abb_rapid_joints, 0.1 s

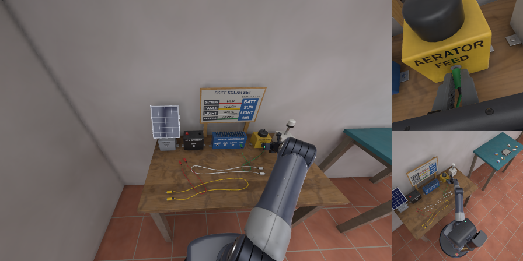R joints 40 74 47 61 33 96, 695 -400 54, 75 -1 -66, -2 -100 -1, 12. Torso joints 537. Base. Camera 26 148 755, 78 -4 -62, -5 -100 0
MoveAbsJ [40.3,74.1,47.0,60.5,33.2,95.8], vmax, fine, tool0;
g_MoveTo 12.2;
Set_torso [536.9];
Set_base [0.0,0.0,0.0];

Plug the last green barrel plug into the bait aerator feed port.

MoveAbsJ [39.9,75.0,44.8,59.9,33.3,97.1], vmax, fine, tool0;
g_MoveTo 0.0;
Set_base [0.2,0.0,0.0];
